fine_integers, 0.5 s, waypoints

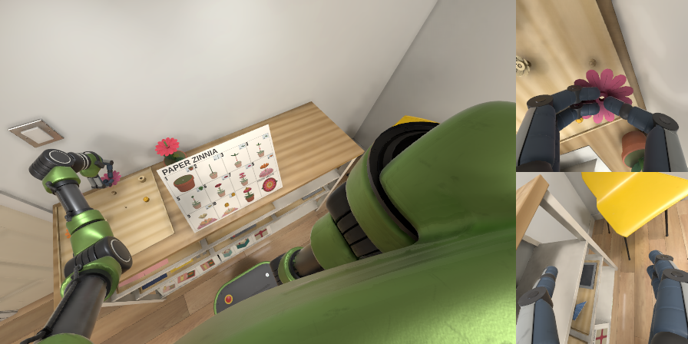R 201 -598 801, 37 -68 -63, -92 -20 -33, 126, tips 0 -75 146, 12 74 147, -12 74 147. L 733 303 957, 3 -1 -100, 86 -50 3, 4, tips 0 11 129, 12 -11 131, -12 -10 131. Base. Camera 93 -33 1660, 46 -26 -85, -48 -88 0
20128,-59755,80067,19105,-17920,11789,12610,0,-7485,14559,1151,7362,14675,-1152,7362,14675,73328,30265,95676,27026,15521,281,402,0,1080,12889,1151,-1107,13114,-1152,-958,13063,0,0,0

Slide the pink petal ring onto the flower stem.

20138,-59786,80032,19116,-17930,11781,12610,0,-7483,14560,1151,7360,14675,-1152,7360,14675,73783,10751,105722,28200,13449,276,0,0,877,12776,1151,-757,12969,-1152,-832,13005,-1,-2,-1
